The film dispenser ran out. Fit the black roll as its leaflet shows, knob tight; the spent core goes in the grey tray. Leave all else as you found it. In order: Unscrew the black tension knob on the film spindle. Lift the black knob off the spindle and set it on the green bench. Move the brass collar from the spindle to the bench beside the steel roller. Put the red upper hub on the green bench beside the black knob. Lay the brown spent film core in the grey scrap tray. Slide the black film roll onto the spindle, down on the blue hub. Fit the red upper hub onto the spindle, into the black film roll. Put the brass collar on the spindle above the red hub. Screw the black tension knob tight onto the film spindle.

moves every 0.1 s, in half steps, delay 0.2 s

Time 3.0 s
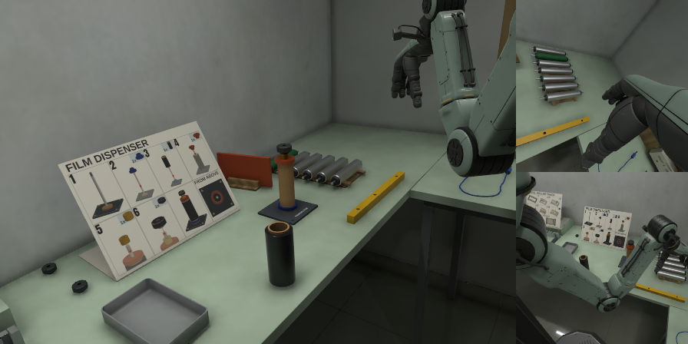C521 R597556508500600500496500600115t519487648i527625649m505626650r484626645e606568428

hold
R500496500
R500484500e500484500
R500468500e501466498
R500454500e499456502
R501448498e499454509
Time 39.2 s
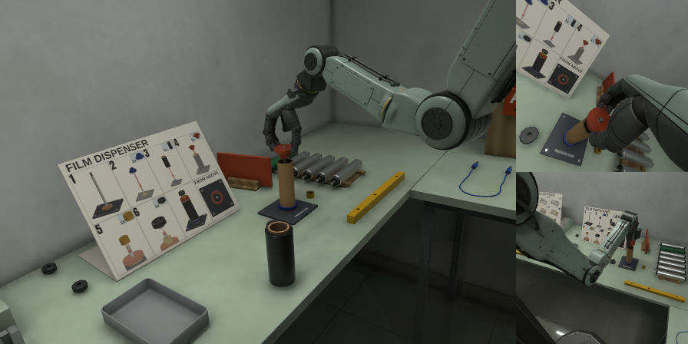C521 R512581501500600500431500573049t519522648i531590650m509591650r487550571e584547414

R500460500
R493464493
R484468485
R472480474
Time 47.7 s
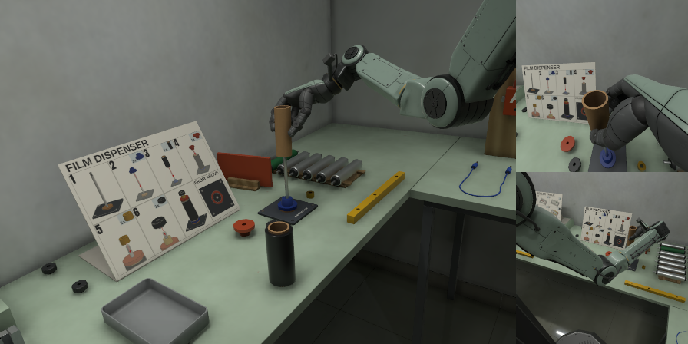C521 R513570502451575455432500573038t519527649i531584650m508584650r487551568e592542428

R484454480508490491500
R468454457518482483500
R450454434531474475500
R439462419539468470500
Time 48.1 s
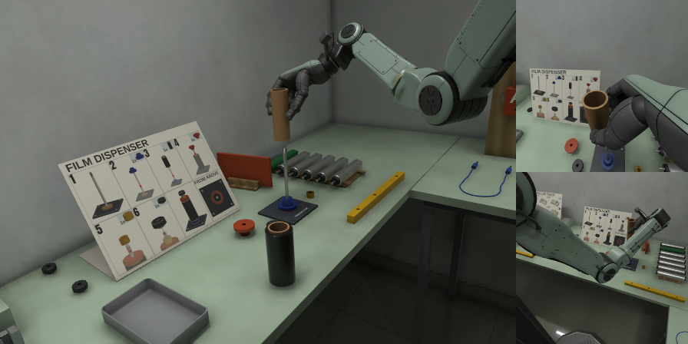C521 R511557499458579456428500569038t519527649i531584650m508584650r487552567e590541430

R433472410542466470500
R431490409544464474500
R433506410544462477500
R434518411544462481500
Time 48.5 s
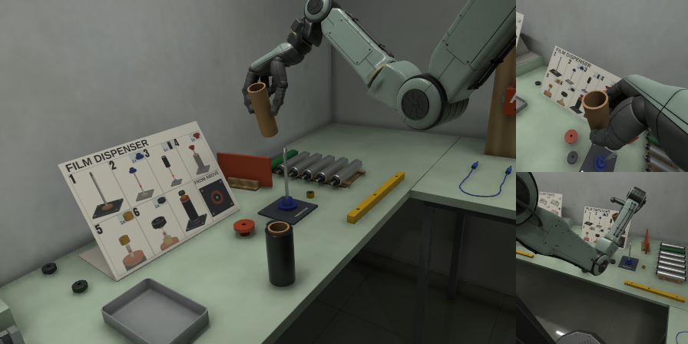C521 R498550482486596477414499550038t519527649i531584650m508584650r487552567e579540425

R435528414540464486500
R438536413538466489500
R441540415538468494500
R445546416534468496500
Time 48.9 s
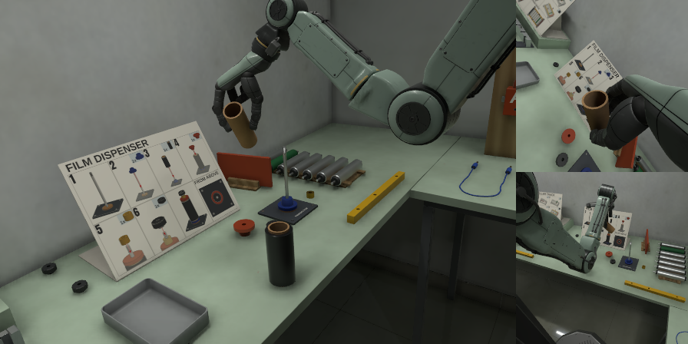C521 R484555464502600508403500524038t520527649i531584650m508584650r487552567e570543412

R448548415530470498500
R451548418528472502500
R454552417527472503500
R456554418523474505500
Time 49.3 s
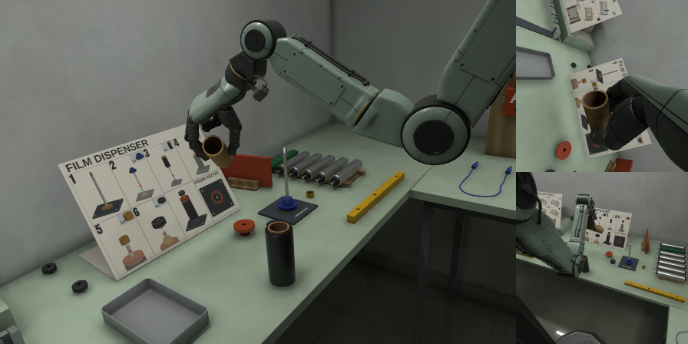C521 R471565446501594534400501500038t520527649i531584650m508584650r487552567e570546399

R456554418520476506500
R458556419518476505500
R458556422518476505500
R459558420517476507500
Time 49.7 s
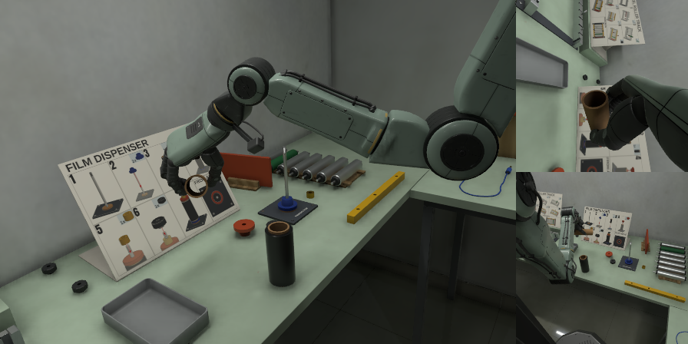C521 R462575430492587549401500483038t520527649i531584650m508584650r487552567e574549389

R461560421516476508500
R461560421514478507500
R461560421513478509500
R462558427513478509500
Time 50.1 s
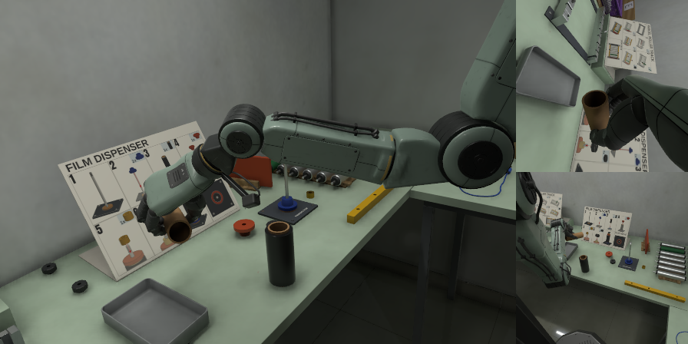C521 R452588413479578558406501465038t520527649i531584650m508584650r487552567e576550383

R466558432513478509500
R472550445509484508500
R483540465504490505500
R491524484501494503500
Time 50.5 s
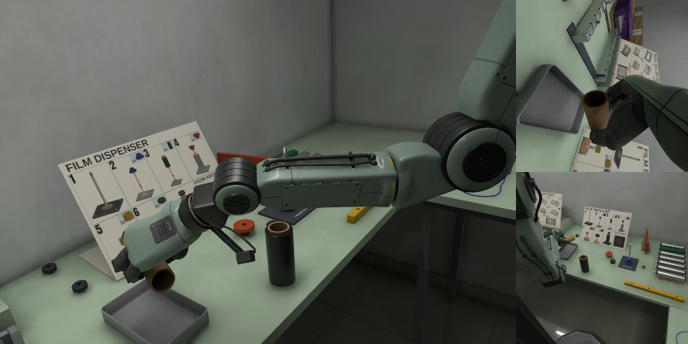C521 R443600396465569563413501450038t520527649i531584650m508584650r487552567e573550379

R498508496
hold
hold
hold
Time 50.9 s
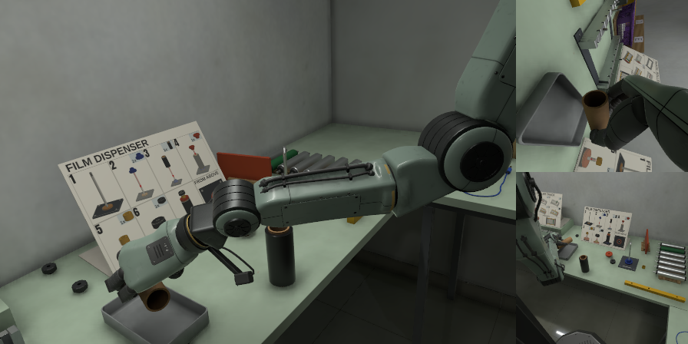C521 R440606391460567563416500446038t520527649i531584650m508584650r487552567e571549378

hold
R502516504
R506536506
R508552506
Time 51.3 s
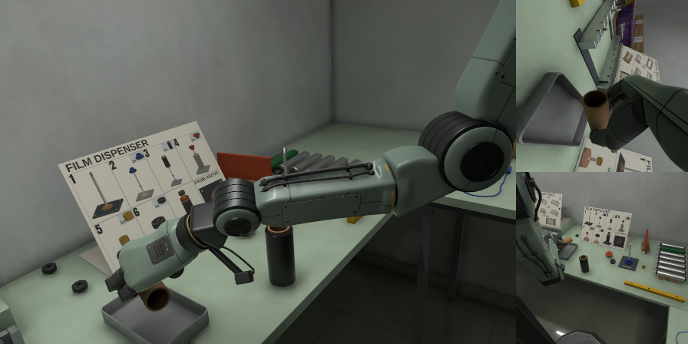C521 R440606391460567562416500446038t520527649i531584650m508584650r487552567e571549378

R507562504
R503558502
R500546500
R500530500
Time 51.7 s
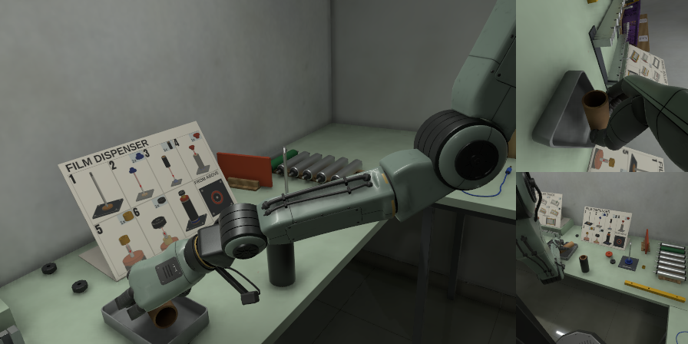C521 R441618393460567562416500446038t520527649i531584650m508584650r487552567e570548378

R503518499
R501508498
R500502500
hold
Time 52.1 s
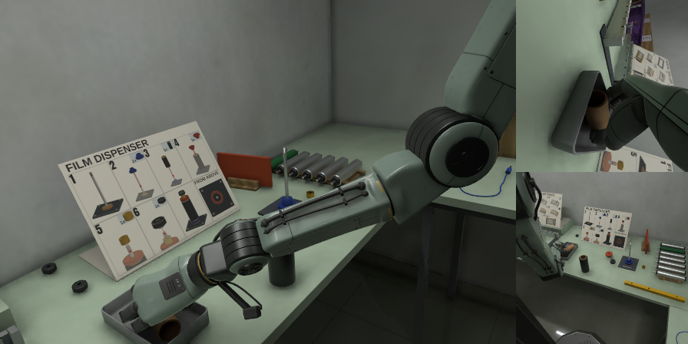C521 R441624393460567562416500446038t520527649i531584650m508584650r487552567e566547378

hold
R500500500500502500500t501514497i499493499m500494498
Rt500505499i500498499m500498499
Rt500499500i500501500m500501500
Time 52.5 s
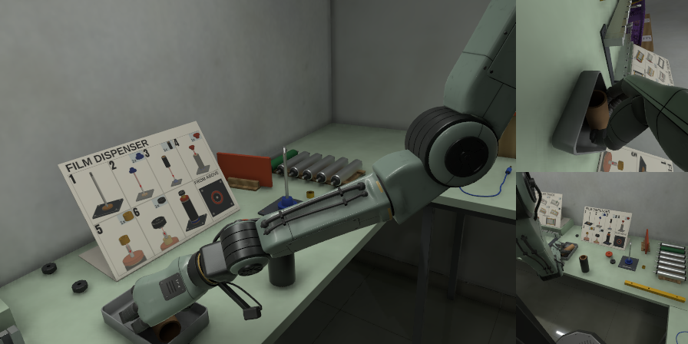C521 R441624393460567562416500446038t520527649i531584650m508584650r487552567e566547378

hold
R500498500t500499500i500501500
R500494500i500501500m500501500
R500482500t500497500i500503500m500503500
R500468500t500494500i500505500m500506500r500498503
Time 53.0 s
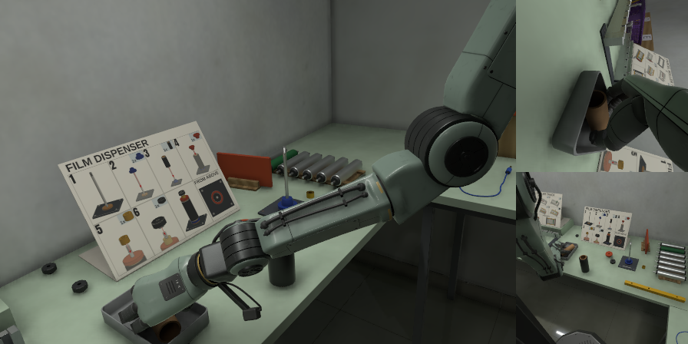C521 R441624393460567563415500447042t519525649i531585650m508585650r487552567e566547378

R500456500t500496500i500505500r500497507
R503456499r500497508
R500474500r500498507
R500492500r500499505
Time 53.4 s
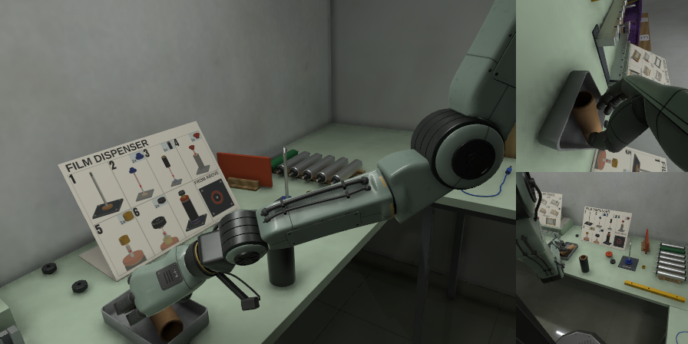C521 R441618393460567563416500446051t519520649i531590650m508591650r487550571e569548378

Rr500500504
Rt500501500
hold
hold
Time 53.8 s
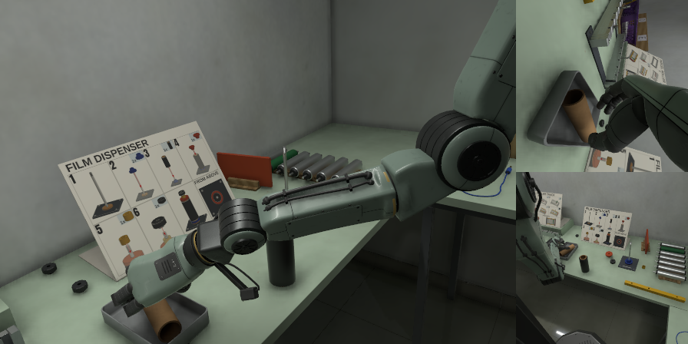C521 R441614393460567563415500447053t519520649i531592650m508592650r487548579e570549378

R512484503495512497500t500498500i500502500m500502500
R525466509490524493500t500495500i500505500m500505500
R541448515484536492500t500491500i499508500m500508500
R553434518477544492500t500490500i499510500m500510500
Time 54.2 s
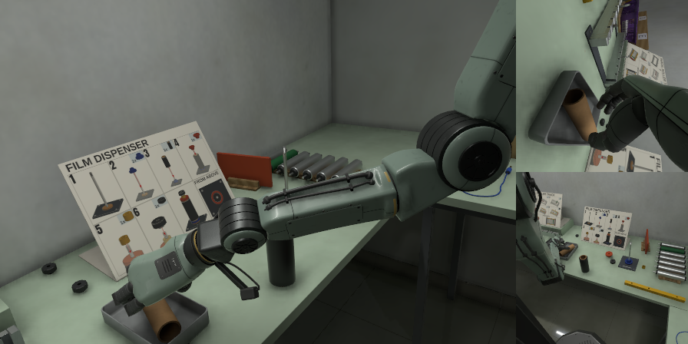C521 R442614393461568563415500448052t519521649i531592650m508592650r487548580e571549378

R563430525472546491500t500489500i500511500m500511500
R569434529469544492500t500489500i500511500m500511500
R576444534468540493500t500489500i500511500m500511500
R581452537466534497500t500490500i500509500m500510500
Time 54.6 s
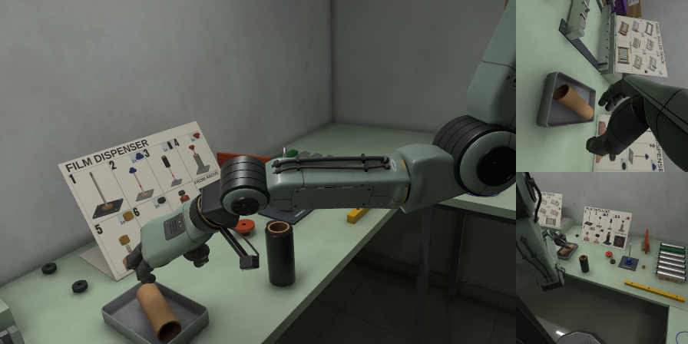C521 R455600397486580558403499478075t519509649i530604650m508604650r487548580e577551378

R588462541463528497500m500506500
R591470544465524498500
R591482548467520500500
R590492552467516502500
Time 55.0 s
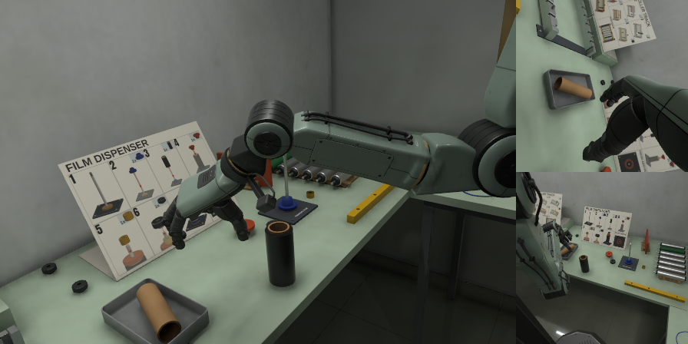C521 R471591402499592539400499501099t519497649i531615650m508615650r487548580e587554381

R586500552470512502500
R578506549473508501500
R560508540480504501500
R540506526487504501500
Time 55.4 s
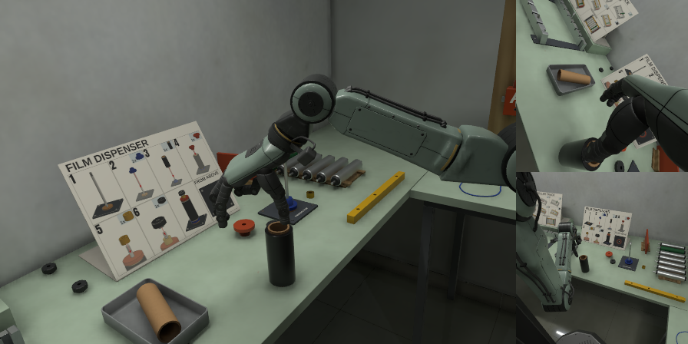C521 R493588413501599511401499515102t519495649i531616650m508617650r487548580e602556381

R518502512
R505500503
hold
R500500500500500500500
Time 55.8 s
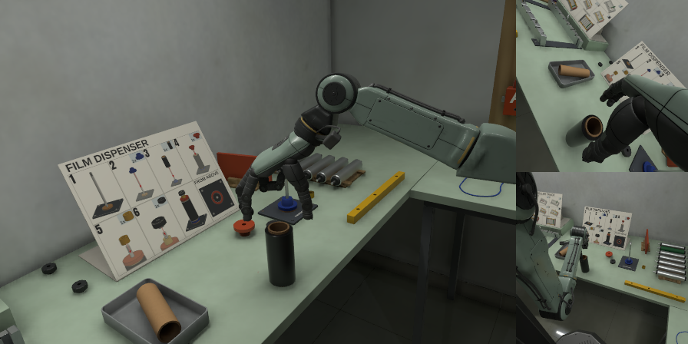C521 R503589419500600500402500518102t519495649i531616650m508617650r487548580e607556380

hold
R499502502t500501500i500499500m500498500
R501514503t500505500i500495500m500495500
R502528504t500508500i500492500m500492500
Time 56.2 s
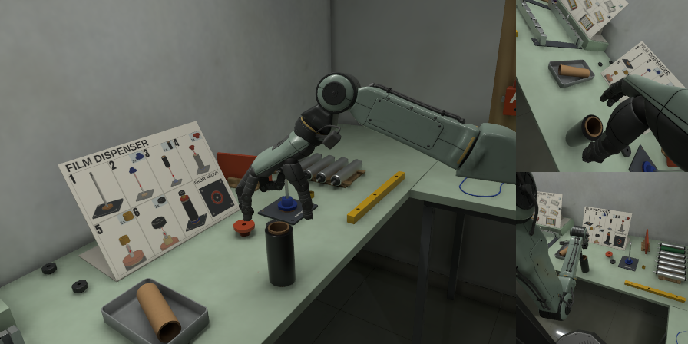C521 R503589419500600500402500518102t519495649i531616650m508617650r487548580e607556380

R502542504t500510500i500490500m500490500
R502550504t500510500i500490500m500489500
R502542501t500511500i500489500m500489500
R502526501t500510500i500489500m500489500
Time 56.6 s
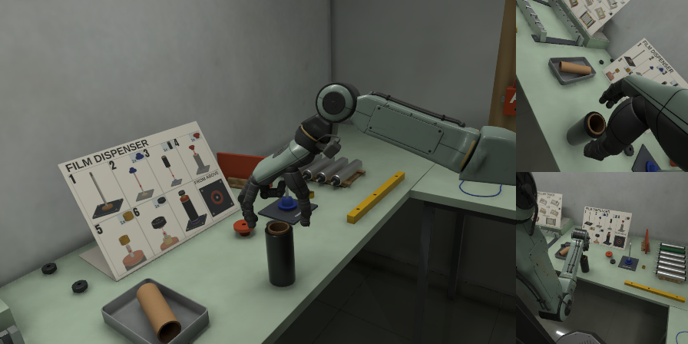C521 R503594419500600500402500518089t519502649i531610650m508610650r487548580e608556379

R500512500t500509500i500489500m500489500
Rt500509500i500489500m500489500
Rt500509500i500489500m500490500
Rt500499500i500499500m500499500
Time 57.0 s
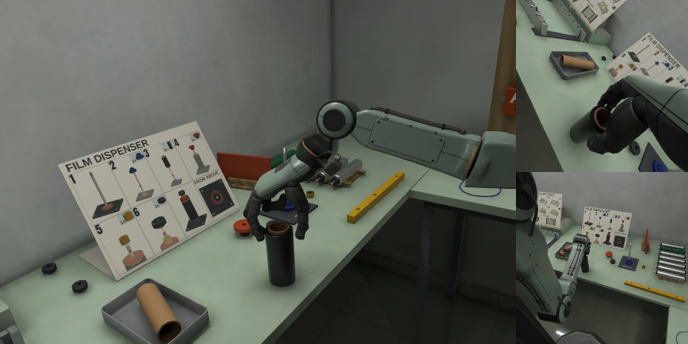C521 R503602420500600500402500518059t519516649i531594650m508594650r487548580e609556379

Rt501511498i499496499m500496498r500500498
Rt502525495i499491497m499491496r500500496
Rt503533493i498486497m499486496
Rt502530494i498485497m500486496r500500496
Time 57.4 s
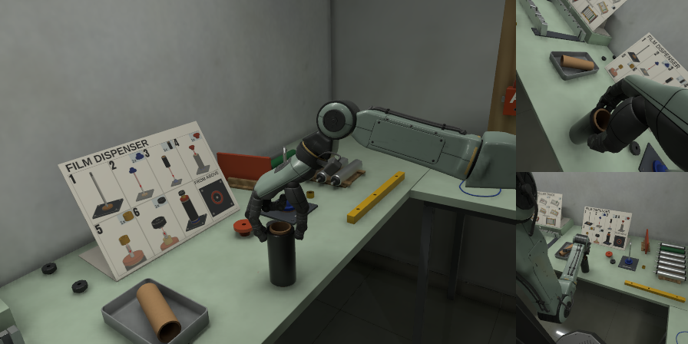C521 R503602419500600500402500518053t519517649i531589650m508590650r487548579e609556379

Rt502532492i498482496m500483495r500500497
Rr500500497
Rr500501497
hold
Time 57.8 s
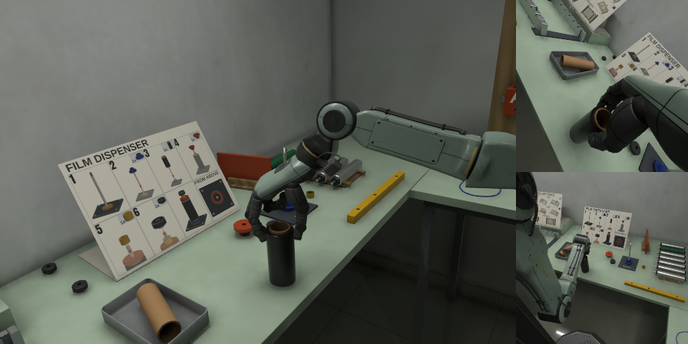C521 R503602419500600500402500518050t520520649i531589650m508589650r487549575e609556379

Rr500501497
hold
R500498500r500501497
R500496500
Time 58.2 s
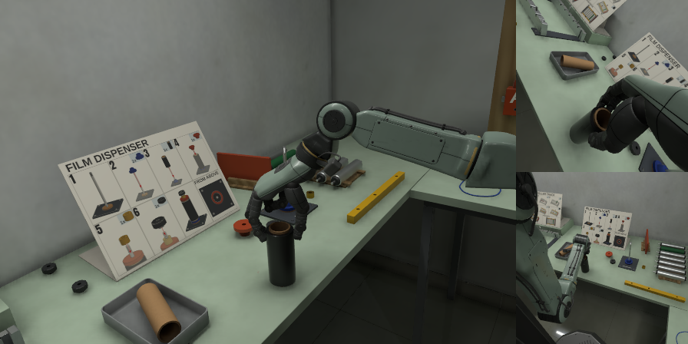C521 R503602420500600500402500518050t520520648i531589650m508589650r487549571e609556379

hold
Rr500501499
hold
hold
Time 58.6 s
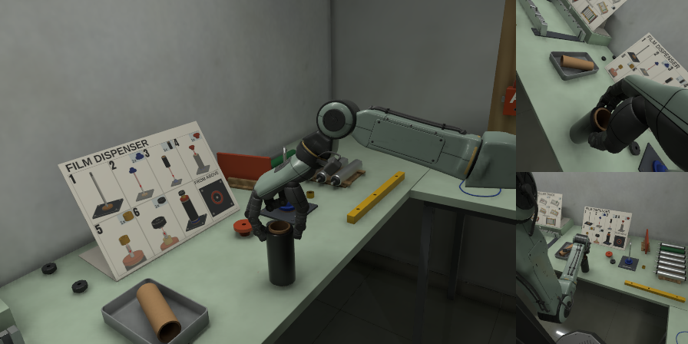C521 R503601420500600500402500518050t520520648i531589650m508589650r487551567e609556379

R500484500
R502468501
R502448504
R502430511500502500500
R505418525500504500500
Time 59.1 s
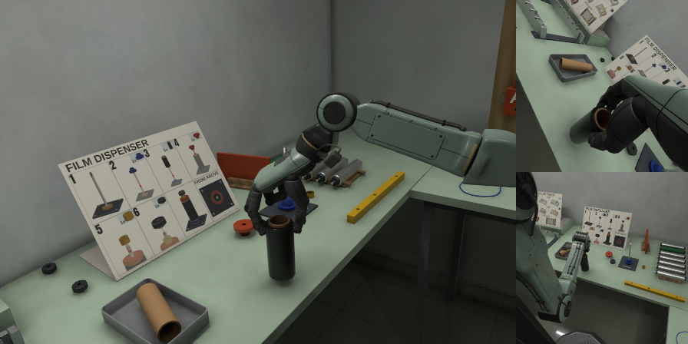C521 R503597420500600500402500518050t520520648i531589650m508589650r487551567e609556379

R507414540498508499500
R510418554499510497500
R512426565501512498500
R514432574500512500500
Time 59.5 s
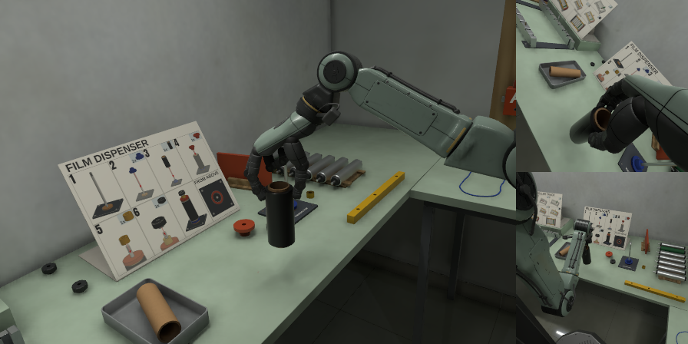C521 R504581425499600500402499522050t520520648i531589650m508589650r487551567e604556382

R515436579500512500500
R514438581501512498500
R510440579499512497500
R506442581501512498500
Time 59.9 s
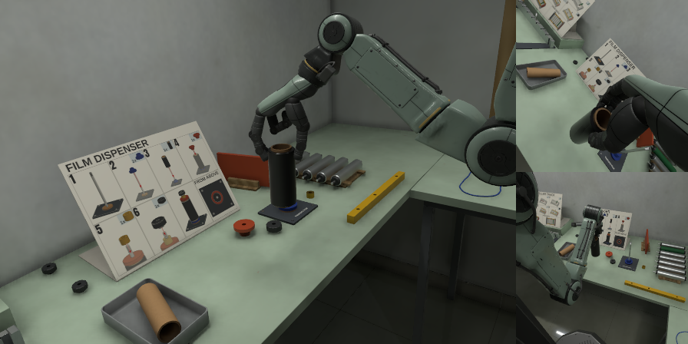C521 R508564443499600500405499531050t520520648i531589650m508589650r487551567e594554391

R505442583500512500500
R507444584500512500500
R506446585501510498500
R505454587501510498500
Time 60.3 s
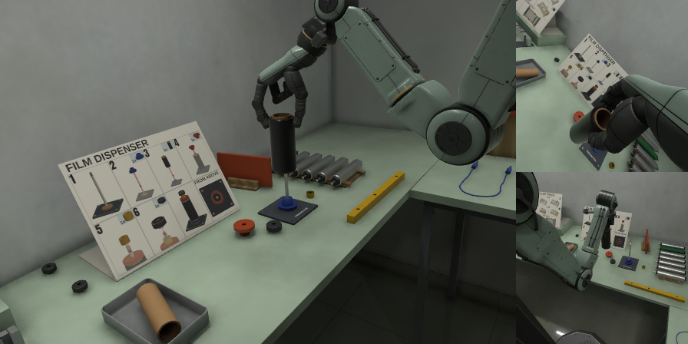C521 R509551461500600499408500540050t520520648i531589650m508589650r487551567e585550404

R504462592502510501500
R505478597502510501500
R506492595502510501500
R506508585503508499500
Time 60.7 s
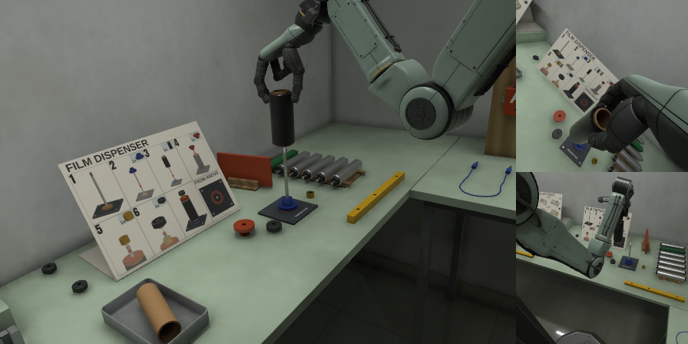C521 R510542479500600499411500546050t520520648i531589650m508589650r487551567e578543419

R504520570503506499500
R502528544502504501500
R500528522502502501500
R500516507
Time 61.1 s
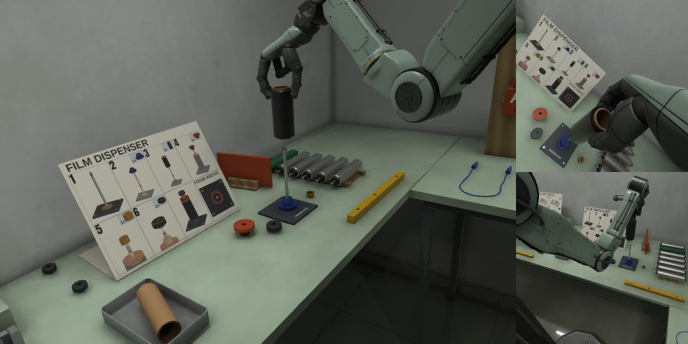C521 R512545499500600499414501552050t519520648i531589650m508589650r487551567e577537429

Rt501532492
hold
hold
hold
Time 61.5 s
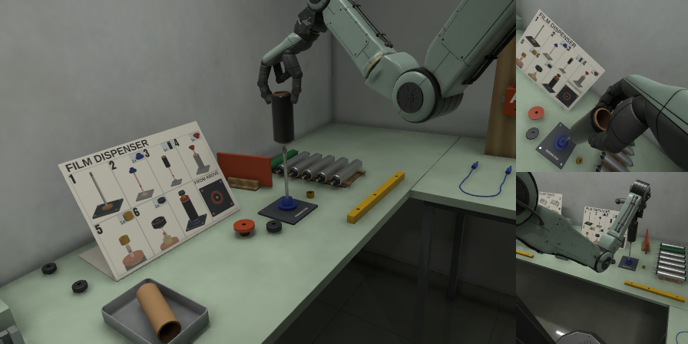C521 R512548501500600500415500552050t519520648i531589650m508589650r487551567e578538429

hold
R501520498
R499544497
R499568497
R501584498
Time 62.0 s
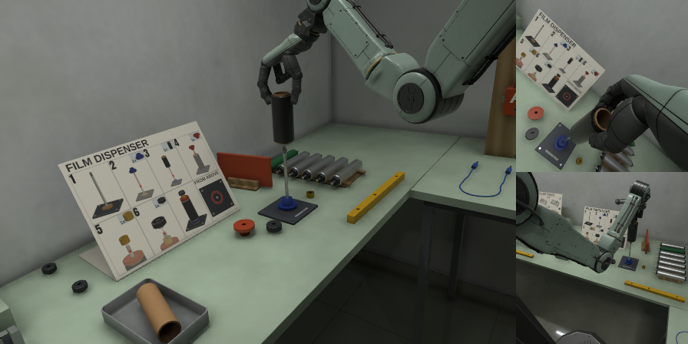C521 R512549501500600500415500552050t518520648i531589650m508589650r487551567e578538428

R501596498
R500598500
R500596500
R501592498
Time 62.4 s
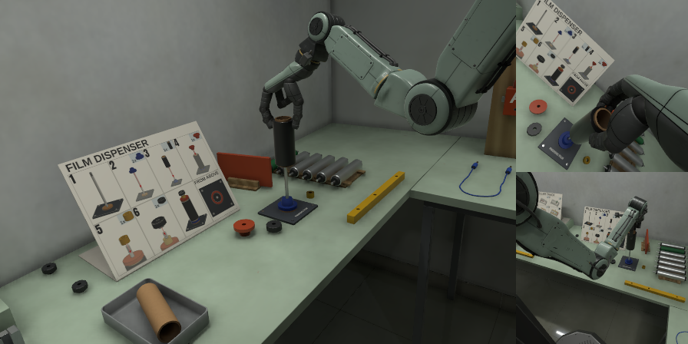C521 R512565501500600500415500552050t518520648i531589650m508589650r487551567e582543422

R501572498
R501552498
R500534500t503532493
R500526500
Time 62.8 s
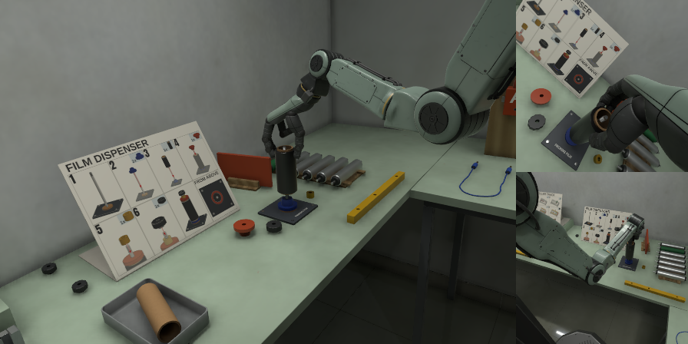C521 R512587501500600500415500552050t518520648i531589650m508589650r487551567e585546417

R500522500
R500522500
R500512500
hold
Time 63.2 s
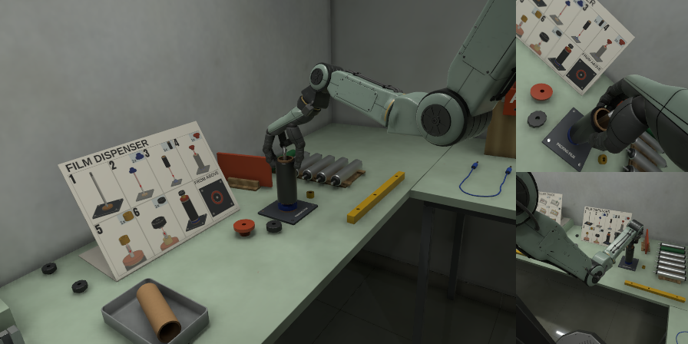C521 R512594501500600500415500552050t518520648i531589650m508589650r487551567e585546416

hold
R500500500500502500500t503525496i498487498m500487497
Rt501508499i499496499m500496499
R500500500500502500500t499500500i500501500m500501500
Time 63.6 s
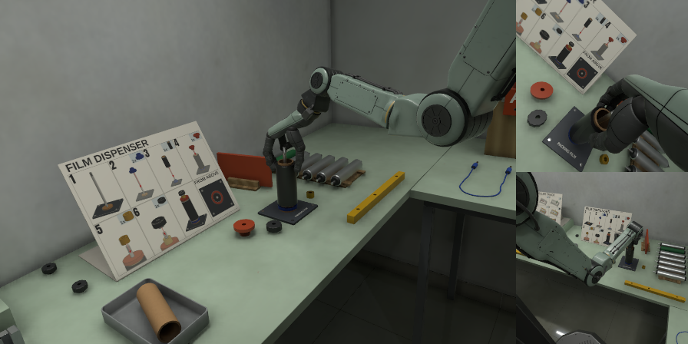C521 R512596501500600500415500552050t518520649i531589650m508589650r487551567e585546416

Rt499500500
Rt500500499i500501500m500501500
Rt501500500
Rt500498500i500503500m500503500
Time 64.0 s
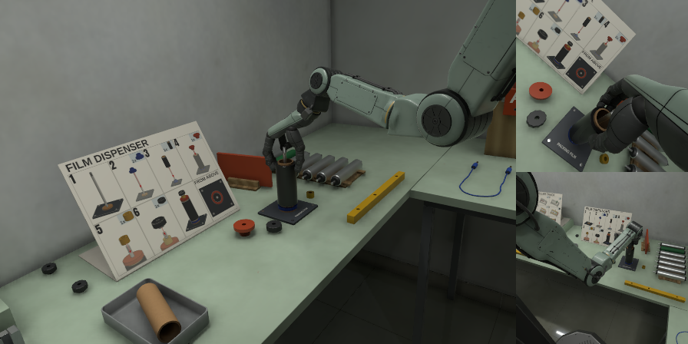C521 R512596501500600500415500553054t518518649i531590650m508591650r487551567e585546416

R500494500t500494500i500507500m500507500r500499504
R500480500t501493500i500510500m500510500r500499506
R500466500t501492500i500511500m500510500r500499506
R500448500t501492500i500510500m500510500r500499507
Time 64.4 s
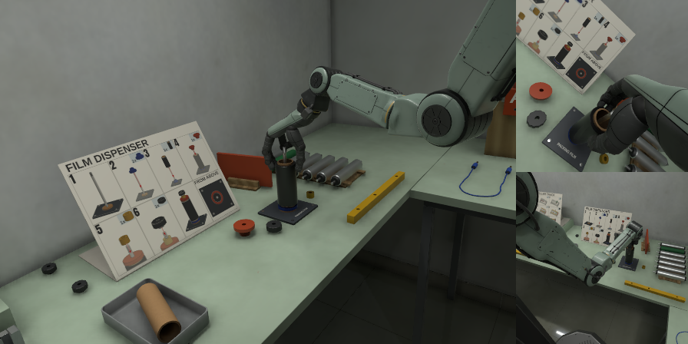C521 R512595501500600500415500553063t518514648i531596650m508596650r487551569e585546416

R500436500t500491500i500510500m500510500r500499506
R500436500t500490500i500510500m500510500r500499505
R498444499t500491500i500508500m500509500
R494456494
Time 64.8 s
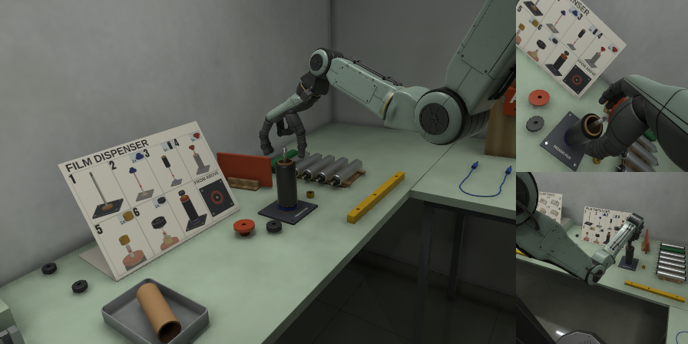C521 R512583501500600500415500553087t519503649i531610650m508609650r487549578e585546417

R487466487500502500500
R475480476500504500500
R464494464498506499500
R453514455498508499500
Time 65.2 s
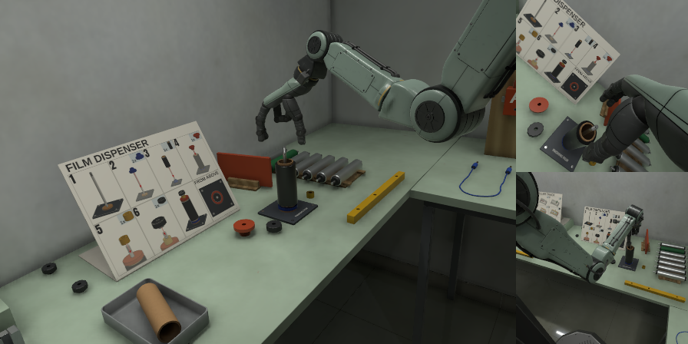C521 R509574499500600501416499554101t519496648i531616650m508616650r487549580e583545418

R445532449500508500500
R443548448500508500500
R445560449500510500500
R453570455502512501500
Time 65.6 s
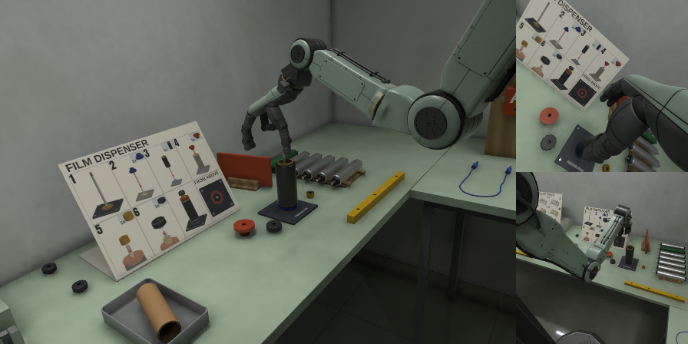C521 R498578488500600500419500559101t519496648i531616650m508616650r487549580e580546413

R459576461502514501500
R463582466501516503500
R467586471501518503500
R472582474500518500500
